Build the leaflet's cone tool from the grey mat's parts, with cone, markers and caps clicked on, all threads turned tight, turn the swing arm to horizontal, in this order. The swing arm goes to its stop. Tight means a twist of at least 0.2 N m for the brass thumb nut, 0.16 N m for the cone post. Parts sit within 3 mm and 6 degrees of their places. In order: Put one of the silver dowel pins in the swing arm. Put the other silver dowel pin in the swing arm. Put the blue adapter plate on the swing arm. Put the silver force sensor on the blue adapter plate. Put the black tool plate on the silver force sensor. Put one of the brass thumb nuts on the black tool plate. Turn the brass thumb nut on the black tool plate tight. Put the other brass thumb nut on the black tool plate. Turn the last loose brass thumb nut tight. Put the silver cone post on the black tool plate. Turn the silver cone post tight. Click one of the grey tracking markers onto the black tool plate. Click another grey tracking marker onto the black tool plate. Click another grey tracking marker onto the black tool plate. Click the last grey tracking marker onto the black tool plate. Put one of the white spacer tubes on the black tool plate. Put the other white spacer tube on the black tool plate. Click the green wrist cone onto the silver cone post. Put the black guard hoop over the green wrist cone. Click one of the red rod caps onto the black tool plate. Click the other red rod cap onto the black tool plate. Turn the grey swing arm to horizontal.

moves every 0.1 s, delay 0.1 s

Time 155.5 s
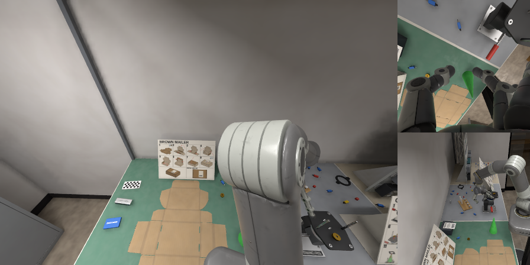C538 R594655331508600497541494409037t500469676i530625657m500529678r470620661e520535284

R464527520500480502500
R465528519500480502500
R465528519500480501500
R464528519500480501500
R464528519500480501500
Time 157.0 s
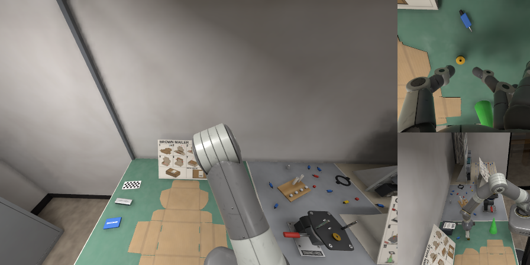C538 R540705361505600499600495493037t500469676i530625657m500529678r470620661e509555308

R498511502
R500503501
hold
hold
R501506499
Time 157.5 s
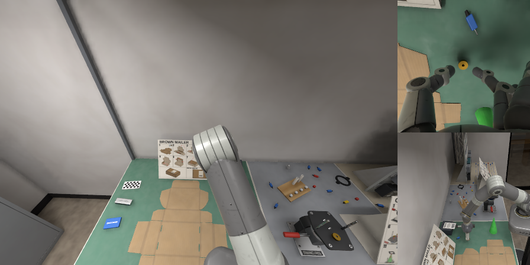C538 R539709362505600500600495496037t500469676i530625657m500529678r470620661e509559312

R501513499
R500515499
R500514499
R500511500
R500508500
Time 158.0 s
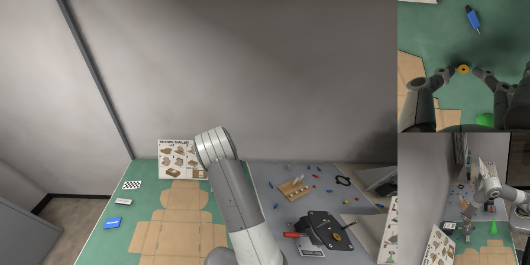C538 R539716361505600500600495495037t500469676i530625657m500529678r470620661e509562315

R500504500
hold
hold
Rt500504500m500495500
hold
